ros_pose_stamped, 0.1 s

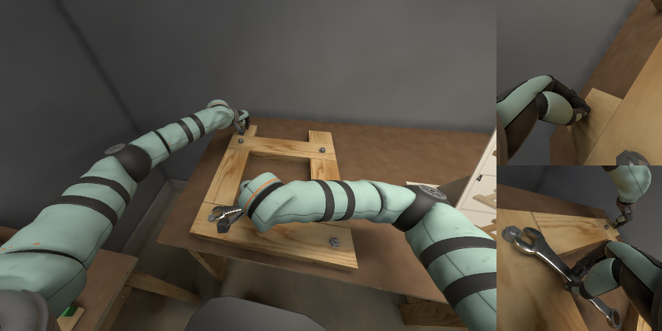R 386 74 56, 1 1 -100, 92 40 1, 13, tips 13 26 105, 17 52 105, 4 52 105. L 754 158 48, 32 -5 -95, -89 33 -32, 0, tips 11 -41 103, 18 -43 105, 3 -43 105. Base. Camera 165 17 461, 66 15 -73, 19 -98 -3
right_pose: {position: {x: 0.3859, y: 0.0740, z: 0.0565}, orientation: {x: -0.547, y: -0.837, z: -0.006, w: 0.000}}
right_gripper: {position: 0.0131}
right_thumb: {thumb_x: 0.0133, thumb_y: 0.0262, thumb_z: 0.1045}
right_index: {index_x: 0.0173, index_y: 0.0517, index_z: 0.1052}
right_middle: {middle_x: 0.0045, middle_y: 0.0520, middle_z: 0.1052}
left_pose: {position: {x: 0.7539, y: 0.1582, z: 0.0483}, orientation: {x: -0.567, y: 0.807, z: -0.113, w: 0.119}}
left_gripper: {position: 0.0000}
left_thumb: {thumb_x: 0.0109, thumb_y: -0.0410, thumb_z: 0.1026}
left_index: {index_x: 0.0184, index_y: -0.0427, index_z: 0.1053}
left_middle: {middle_x: 0.0030, middle_y: -0.0429, middle_z: 0.1051}
base: {forward: 0.0000, left: 0.0000, turn_left: 0.000}

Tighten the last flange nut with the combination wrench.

right_pose: {position: {x: 0.3945, y: 0.0668, z: 0.0620}, orientation: {x: -0.547, y: -0.837, z: -0.005, w: 0.001}}
right_gripper: {position: 0.0006}
right_thumb: {thumb_x: 0.0150, thumb_y: 0.0399, thumb_z: 0.1004}
right_index: {index_x: 0.0173, index_y: 0.0419, index_z: 0.1025}
right_middle: {middle_x: 0.0036, middle_y: 0.0479, middle_z: 0.1037}
left_pose: {position: {x: 0.7559, y: 0.1586, z: 0.0334}, orientation: {x: -0.568, y: 0.808, z: -0.107, w: 0.116}}
left_thumb: {thumb_x: 0.0138, thumb_y: -0.0494, thumb_z: 0.0992}
left_index: {index_x: 0.0170, index_y: -0.0341, index_z: 0.1017}
left_middle: {middle_x: 0.0040, middle_y: -0.0386, middle_z: 0.1032}
base: {forward: 0.0001, left: 0.0000, turn_left: 0.000}
